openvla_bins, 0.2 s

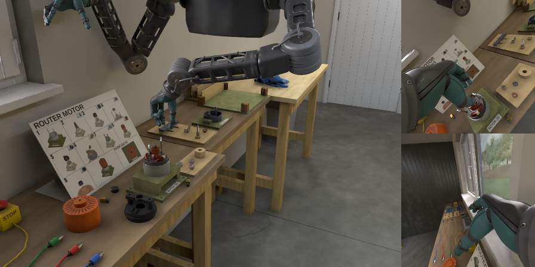R -411 -351 1177, 20 89 -40, -82 -7 -56, 96, tips 15 -12 123, 21 106 124, 4 106 125, -13 107 122. L -119 -34 1277, 1 92 40, 70 28 -66, 33, tips 15 -23 124, 24 -71 125, 6 -71 126, -10 -40 66. Base. Camera 1548, -1 -92 -40

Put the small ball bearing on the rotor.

128 128 128 128 128 128 255 128 128 128 128 128 128 128 128 128 128 128 128 137 141 141 127 99 117 90 128 128 128 128 128 128 128 128 128 128 128 128 128 128 128
